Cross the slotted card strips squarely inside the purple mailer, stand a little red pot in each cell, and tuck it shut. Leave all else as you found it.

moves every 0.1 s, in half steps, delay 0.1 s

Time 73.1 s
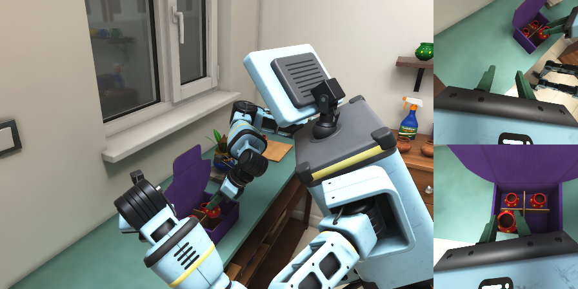C523 R495654476440579515525500597036e526599544 L462626407493577564599500511044e521632350

R489528506
R487540505
R492548503
R499550501
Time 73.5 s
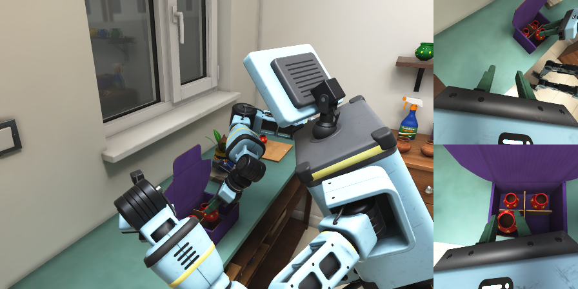C523 R493661477440578516525500597036e525604544 L462626407493577564599500511044e521632350

R500552500e497526494
R500550500e497522492
R500540500
R500532500
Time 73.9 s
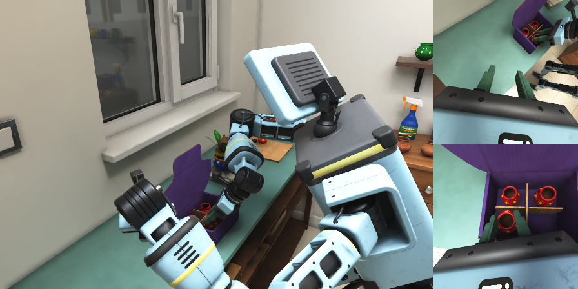C523 R493673477440578516525500597036e525609543 L462626407493577564599500511044e521632350

R500518500
R500512500500500500510
R500504500
hold
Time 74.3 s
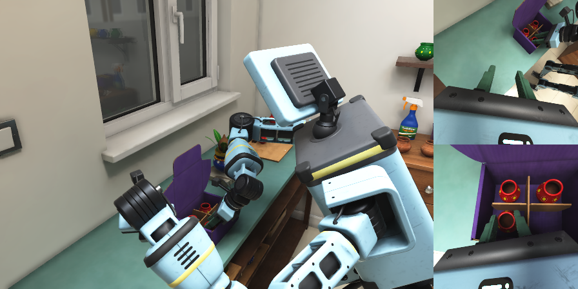C523 R493676477440578516525500597045e524611542 L462625407493577564599500511044e521632350

hold
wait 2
R500494500
R500484500
R500472500
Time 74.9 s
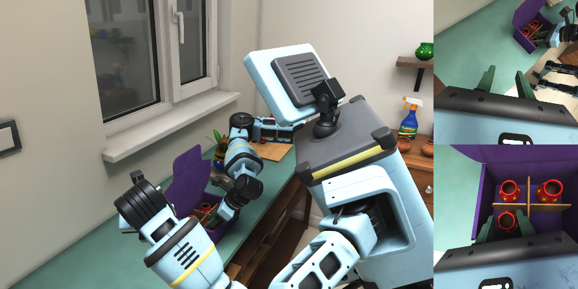C523 R493675477440578516525500597046e525610542 L462626407493577564599500511044e521632350

R501460501
R502452513
R504446528500502500500
R510446551500504500500e517460549
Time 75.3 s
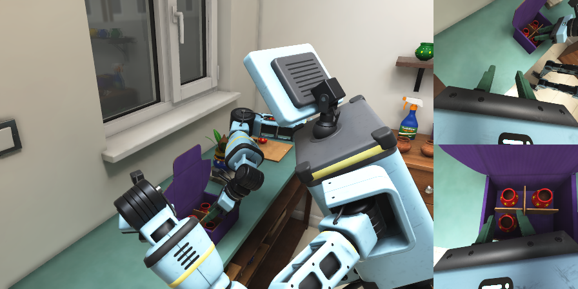C523 R493665480440578516525500597046e526605547 L462626407493577564599500511044e521632350

R513448568500506500500e526460566 Le503498497
R515448583499506499500e535466580
R517450590500506497500e542472587
R518450594501506499500e551470589
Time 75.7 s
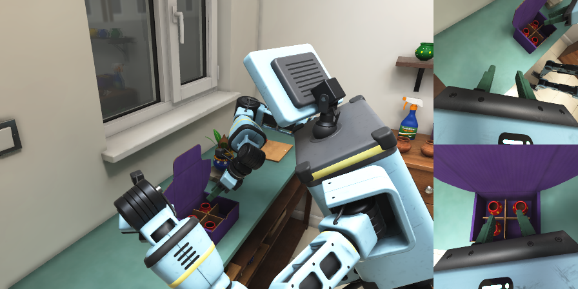C523 R496653497441579518529500596046e533597563 L462626407493577564599500511044e521632349

R518450594501506499500e558474588
R518452594500506500500e565480583
R518452594500506500500e572484581
R522452596501506499500e577486576
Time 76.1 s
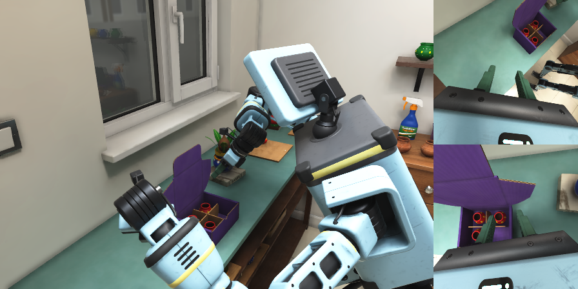C523 R500642518442579520533500594046e547592582 L462626407493577564599500511044e521632349

R524454594501508499500e581492574
R522454596500508500500e587496565
R524458597500508500500
R528460598500510500500
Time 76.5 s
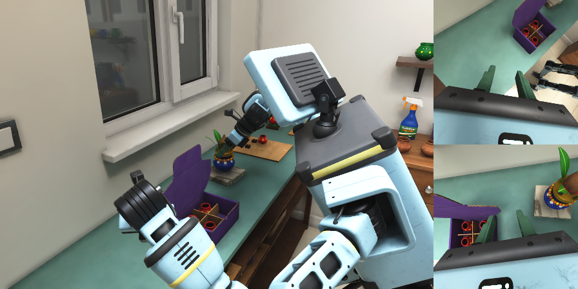C523 R506632539444579523538500592046e567592597 L462626407493577564599500511044e521632349

R531462598500512500500
R534466598501512499500
R534470598500514500510e591520534
R538478599501516501500e590524527
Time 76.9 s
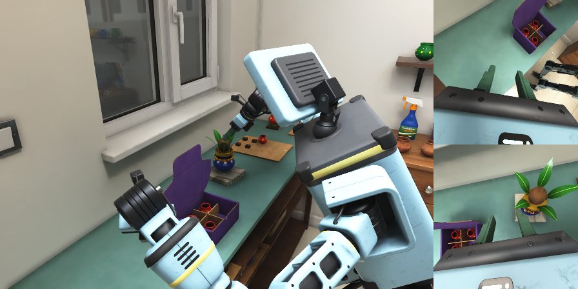C523 R513625561446579528547500588049e587596607 L462626407493577564599500511044e521632349

R541484599501516501500e587532522
R544492599501516501500
R547500599501518501500
R549510599503518500500
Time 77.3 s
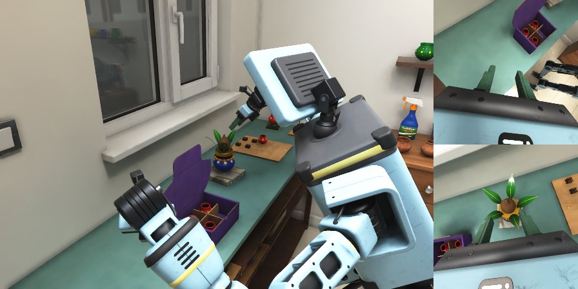C523 R522623582449578535557500582056e606605610 L462626407493577564599500511044e521632349

R549516596503518500500
R548522595501518501500
R548526595501518501500
R549530593500518500500
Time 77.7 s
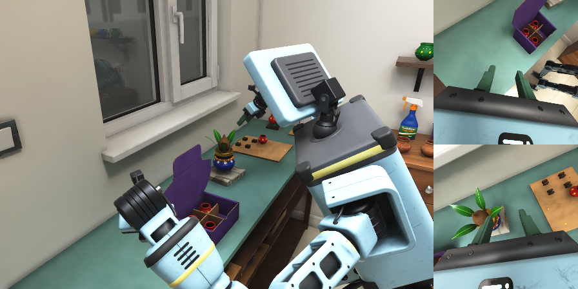C523 R533627603454578543567500574056e624614609 L462626407493577564599500511044e521632349

R548534592501516501500
R548538592501514501500
R546540591501514501500e559526476
R545542589501514501500e549528477
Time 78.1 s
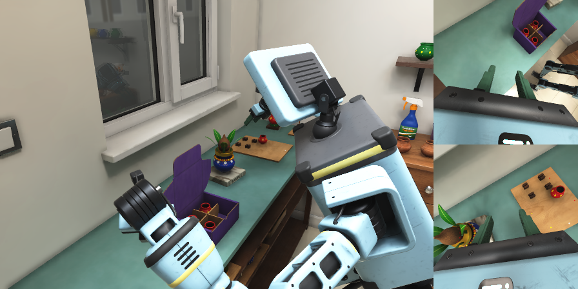C523 R544635624458577548575500566056e638620604 L462625407493577564599500511044e521631349

R545542589501512501500
R546544588503512500500
R546542588504512501500
R545546586503512503500e528514482
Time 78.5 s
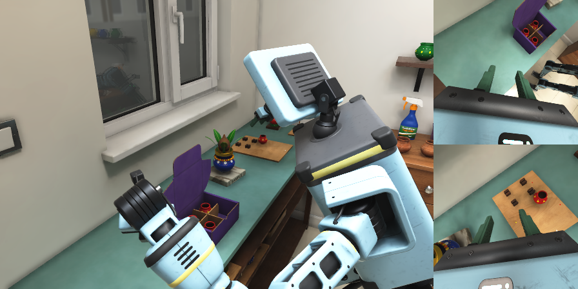C523 R553645643462576553581500559056e647623600 L462626407493577564599500511044e521631349

R545546586501510501500e522516485
R543546588501510501500e511512491
R542548587503510500500
R535548577504508501500
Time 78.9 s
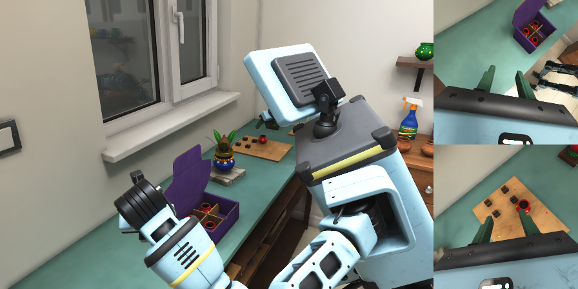C523 R563655662466575556585500552056e650626598 L462626407493577564599500511044e521631349

R526550566503506503500
R514548549501504501500e489506506
R502544532
R498532517
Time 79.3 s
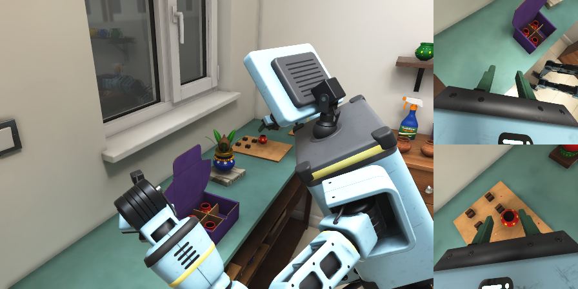C523 R567666674467574558587500550056e649626598 L462626407493577564599500511044e521632349

R497520509
hold
R497502500
hold
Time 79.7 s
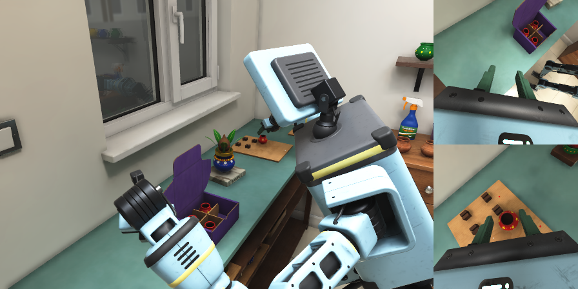C523 R566669675467574558587500549056e648626599 L462626407493577564599500511044e521632349

R500502500
hold
hold
R500504500
R499510501
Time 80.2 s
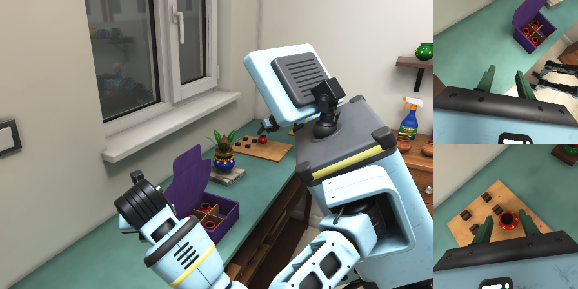C523 R566669675467574558587500550056e648626599 L462626407493577564599500511044e521632349

R499516504
R497522506
R497518506
R499512504
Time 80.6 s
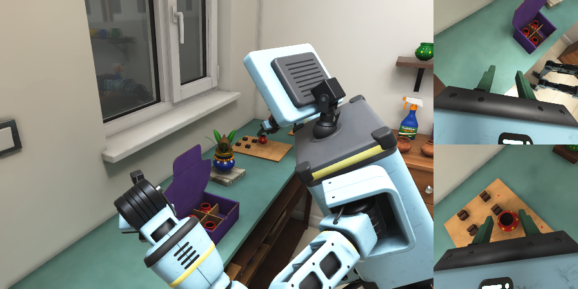C523 R566673676467574558587500550056e647626600 L462626407493577564599500511044e521632349

hold
R500502500
R500500500500500500466
hold
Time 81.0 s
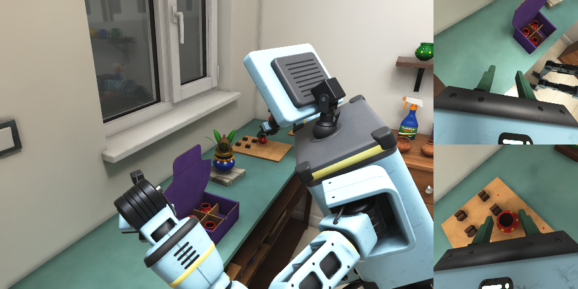C523 R566674676467574558587500549056e646626600 L462626407493577564599500511044e521632349

hold
hold
hold
hold
R500494500
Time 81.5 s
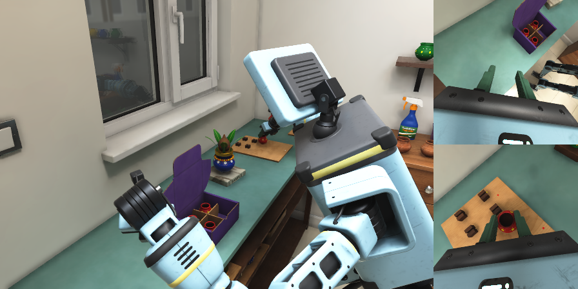C523 R566674676467574558587500550036e646626600 L462626407493577564599500511044e521632349

R500486500
R498476496e501504499
R495466490500498500500e501506499
R489456476499496499500
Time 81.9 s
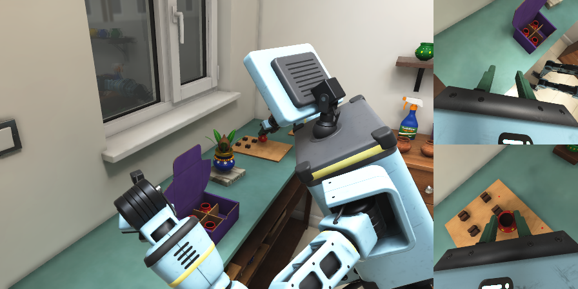C523 R565669675466574558587500550036e647626599 L462626407493577564599500511044e521632349

R483452459499494499500
R473446441499490499500
R467446427497488500500e506498497
R464446422497488500500
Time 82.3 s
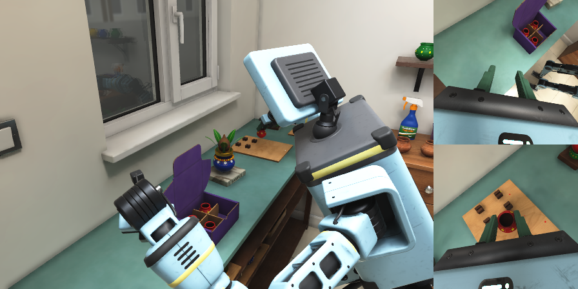C523 R560658663463575555583500556036e649625599 L462626407493577564599500511044e521632349

R464446422499490499500
R462446420499490499500e487496507
R462444420499490499500e482500510
R462444420499490499500e479494513
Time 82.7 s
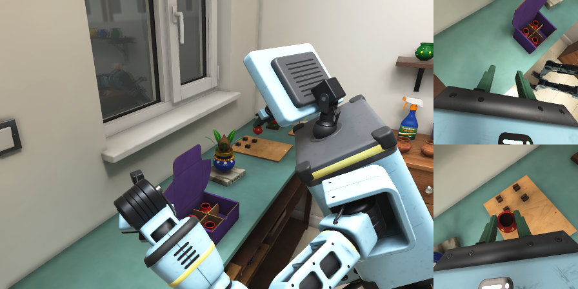C523 R552645646460576551579500562036e646624600 L462626407493577564599500511044e521631349

R464446422500490500500e475490515
R462446420499490501500e464486518
R462444420500492500500
R462444420500492500500
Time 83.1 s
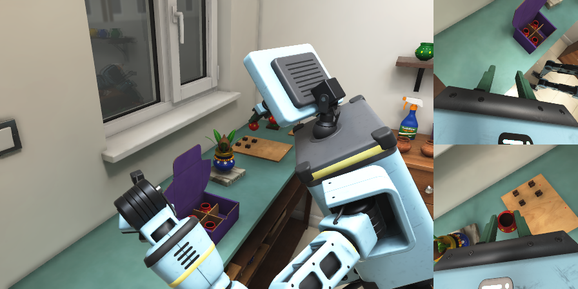C523 R543632626456576548574500568036e639621604 L462626407493577564599500511044e521632349

R464446419500490500500
R464448419500490500500
R461450419500490500500
R459454418500490503500
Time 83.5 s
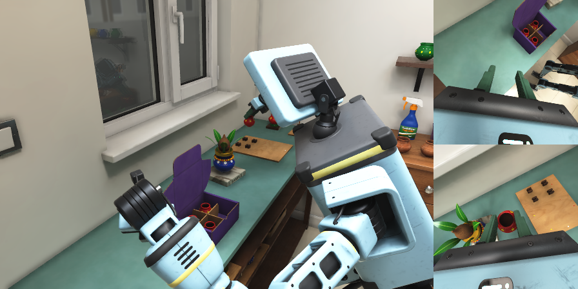C523 R536622611453576545569499572036e627615608 L462626407493577564599500511044e521632349

R461458413500490503500
R461464413501490501500
R458472411501488501500
R458482408500486500500e426456499
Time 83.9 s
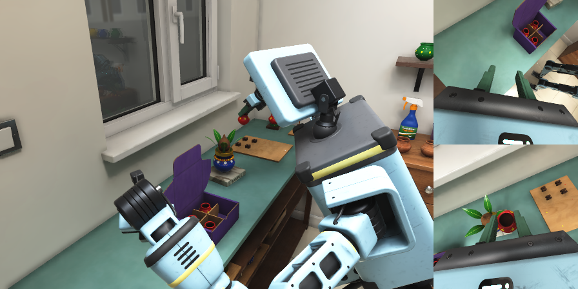C523 R527614591448574542563500578036e610607610 L462626407493577564599500511044e521632349

R458490405500486500500
R458498405500486500500
R458508405499486499500
R461514405497484497500e423466480
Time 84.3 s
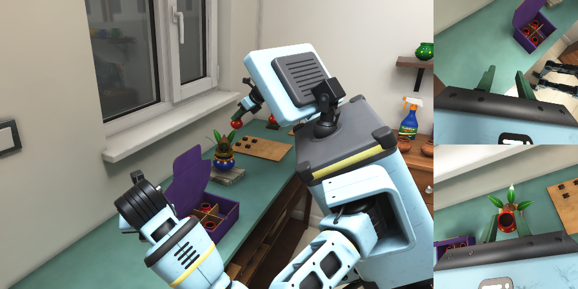C523 R518613570445575537555499584036e593598608 L462626407493577564599500511044e521631349

R462520406497484497500e426470477
R465526406499486499500e423472471
R468532406499486499500
R472536405499486499500
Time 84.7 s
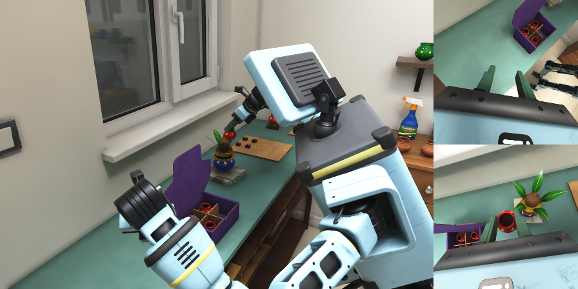C523 R511619550442576529545500589036e575592602 L462625407493577564599500511044e521631349

R476540406499486499500
R479544409499486499500
R483548410500488500500e426496450
R488550411500490500500e428500445
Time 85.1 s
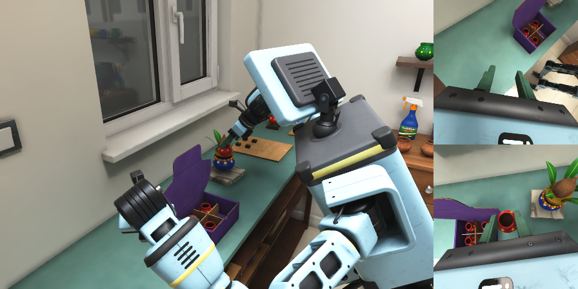C523 R506629530441577523536500593036e558591591 L462626407493577564599500511044e521631349

R493550411499490501500e430504440
R498554412500490503500
R503556415500490503500
R505560419500492503500
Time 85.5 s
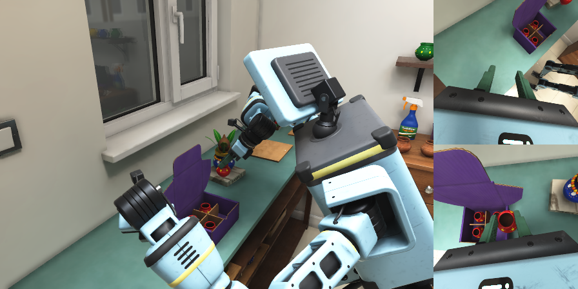C523 R506640510438576519529500596036e542593577 L462626407493577564599500511044e521631349

R504558424500494503500
R502550436500494503500e457522435
R499542452e470518447
R495530470501498501500
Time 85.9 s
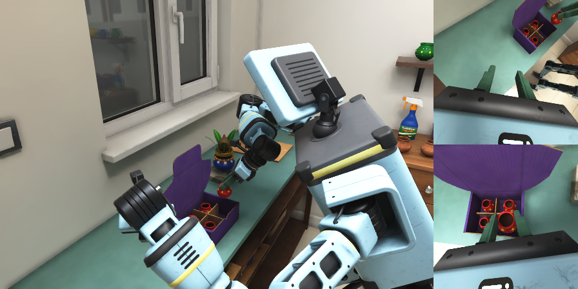C523 R506653495436575517526500597036e532599563 L462626406493577564599500511044e521631349

R494518486
R496506496
hold
R500500500
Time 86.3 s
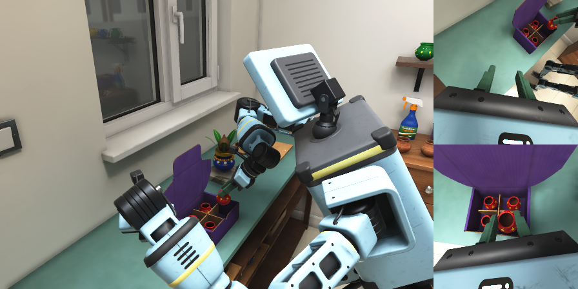C523 R505654494435574517525500597036e531600560 L462626407493577564599500511044e521632349

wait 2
R499506501
R497514503
R493528504499500501500
R493540504
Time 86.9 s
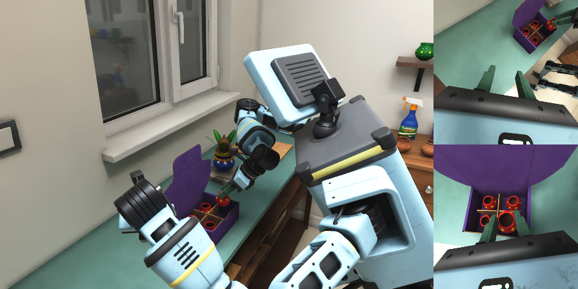C523 R504657495435574517525500597036e531602561 L462626407493577564599500511044e521632349

R496550502
R499552501e496526496
R500552500
R500550500
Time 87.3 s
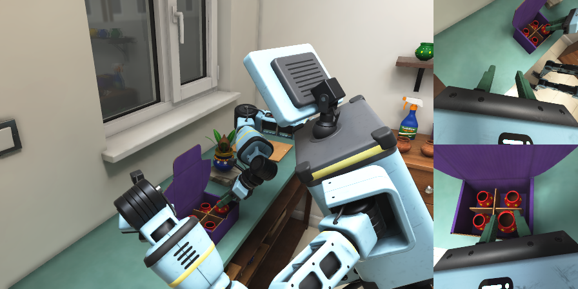C523 R504668495435574517525500597036e530609560 L462626407493577564599500511044e521631349

R500542500
R500530500
R500518500
R500512500500500500510
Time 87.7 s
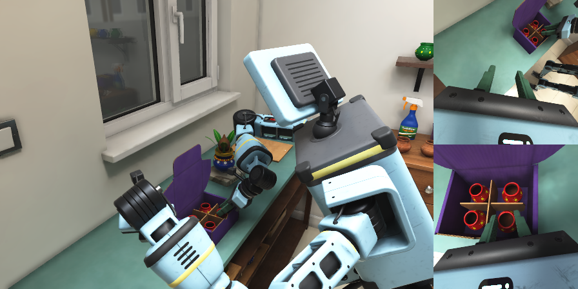C523 R504676495435574517525500597036e530614560 L462626407493577564599500511044e521632349

hold
hold
hold
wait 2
R500492500
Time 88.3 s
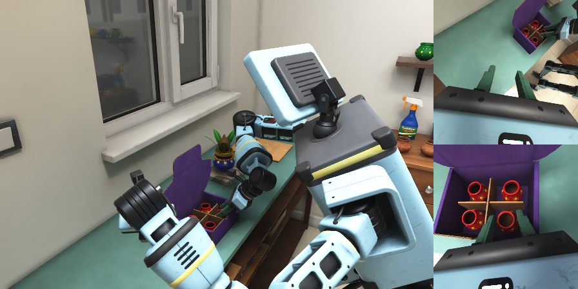C523 R504676495435574517525500597046e530614559 L462626407493577564599500511044e521631349

R500484500
R500472500
R501462501e503472506
R502448504500494497500e509458514
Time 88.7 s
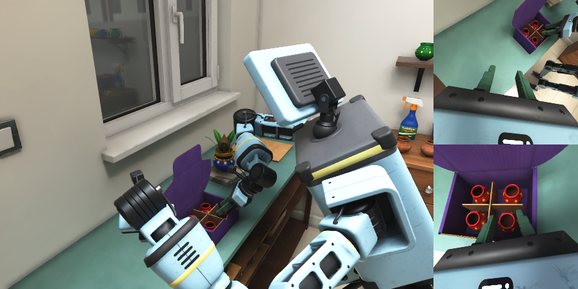C523 R504671495435574517525500597046e530611560 L462626407493577564599500511044e521631349

R500440508500490497500e516454529
R498432514500482497500e527452545
R495426520500474494500
R499426527501468493500
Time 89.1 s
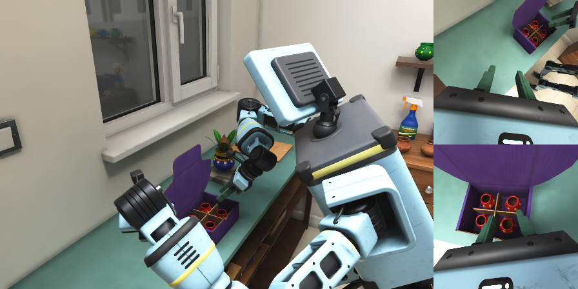C523 R503656498436576508512500599046e536600570 L462626407493577564599499511044e521632349

R498422528501466493500
R499430527500468492500e561464563
R499440521500472494500
R498456514500480497500
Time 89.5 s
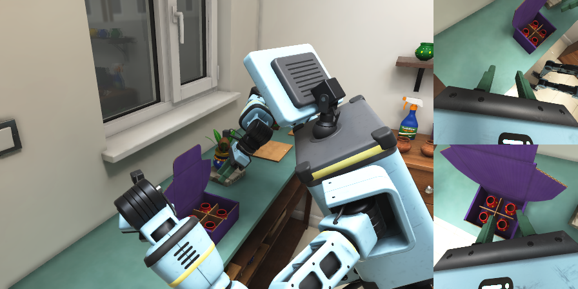C523 R503641504439579493488500599046e549593584 L462625407493577564599500511044e521631349

R499474510500488497500
R499488504
R499496501500498500500
hold
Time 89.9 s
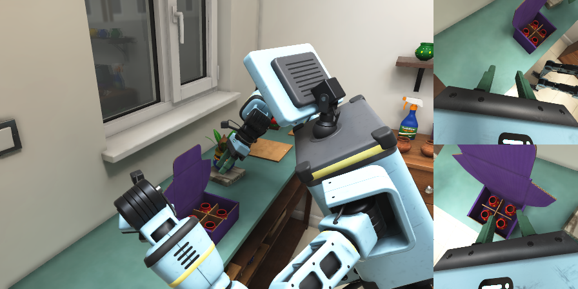C523 R503637505441580490482500598046e552592586 L462626407493577564599500511044e521632349

hold
hold
B499502498
B497506493
B495512485
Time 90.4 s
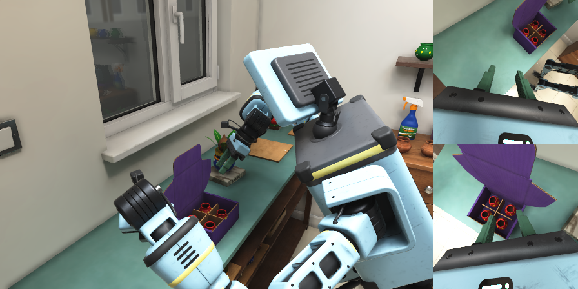C523 R503637505441580490483500599046e553592586 L462626407494577564599500510044e521631349

B494519477
B492525471
B490529466
R501500498 B489532462
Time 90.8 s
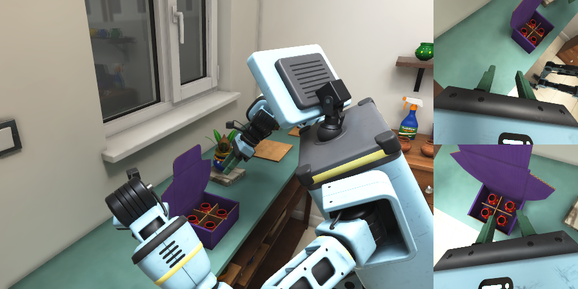C523 R509637503440580495491500600046e565592580 L459626409499577564600500502044e513631347

B489534459
B489535459
B489534460
B490532461
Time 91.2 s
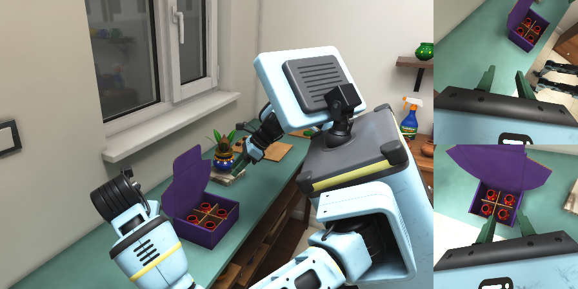C523 R516637500440580502504500600046e581592569 L455626413507577564599500489044e501631344

B491528465
B492524471
B493519477
B495513484
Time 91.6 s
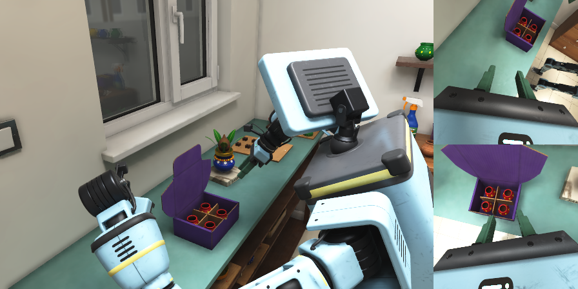C523 R522637498440580508513500599046e593592560 L453626416513577563598500480044e492631344

B498506492
hold
hold
hold
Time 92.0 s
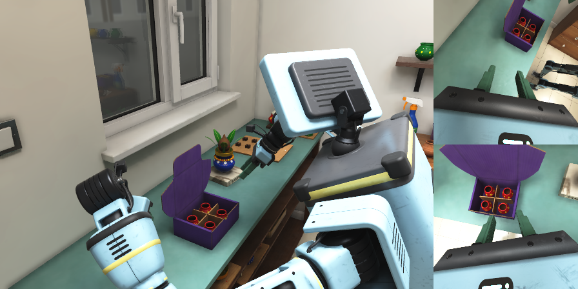C523 R523637498441580509515500599046e594592559 L452626417514577563598500479044e490631344

hold
hold
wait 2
E510500
E535501
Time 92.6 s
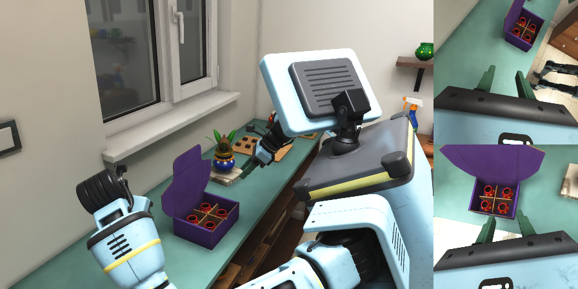C523 R523637498441580509515500599046e595592559 L452626417514577563598500479044e490631344

E569502
E597503
E610504
E602504
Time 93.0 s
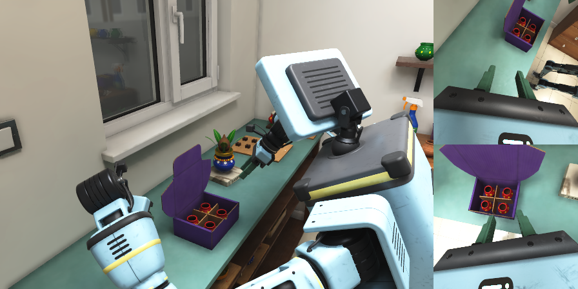C523 R523637497441580509515500599046e595592559 L452626417514577563598500479044e490631344

E574503
hold
hold
hold
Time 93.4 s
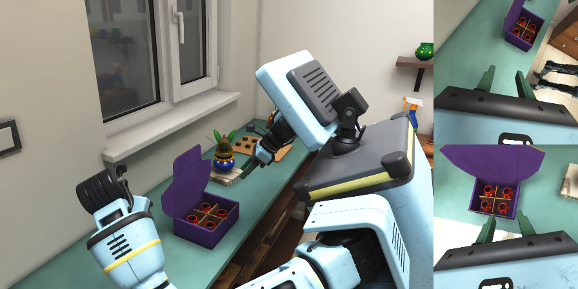C523 R523637497441580509515500599046e595592559 L452626417514577563598500479044e490631344

hold
hold
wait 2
R496500505500496500500 L500500507498502497500
R493498511500490500500 L499500514496506493500e489486518
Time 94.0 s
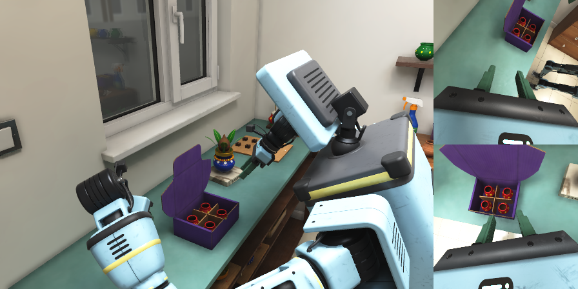C523 R522637497441580509514500599046e595592559 L452626417514577563598499479044e490631345

R486496524499484498500 L497500527492510491500e483474531
R481496532501476497500 L495500535489514485500e477464548
R477496536500470496500 L494500542487520485500e474458563
R476496539500466496500 L494500545483524487500e476452574
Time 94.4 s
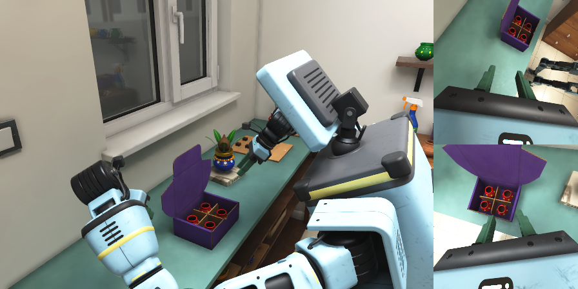C523 R519636503441581500499500600046e601595563 L452626423527579556595489470044e485624355

R478496538501464497500 L496500541483528491500e479450576
R479496535501464497500 L500500539485530495500e487446570
R481496532501466497500 L505502536486532496500e494438561
R482494529502466496500 L508502534489532497500e499432554
